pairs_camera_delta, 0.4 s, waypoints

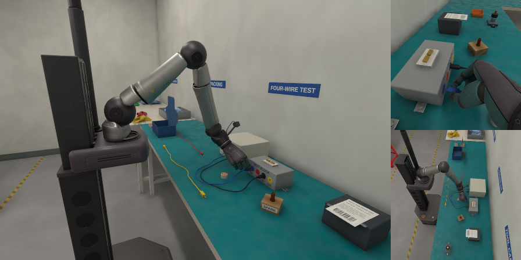R 240 174 868, 54 76 37, 27 26 -93, 0, tips 14 36 124, 16 57 126, 7 45 63, -10 43 56, -22 42 51. Base. Camera 444, 1 -96 -27

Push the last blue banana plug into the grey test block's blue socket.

position x=+4 y=-2 z=+4 rotation rx=+0.1 ry=+0.0 rz=-0.2 thumb thumb_x=+8 thumb_y=+36 thumb_z=-19 index index_x=+8 index_y=-37 index_z=-23 middle middle_x=+0 middle_y=+0 middle_z=+0 ring ring_x=+0 ring_y=+0 ring_z=+0 little little_x=+1 little_y=+0 little_z=+0
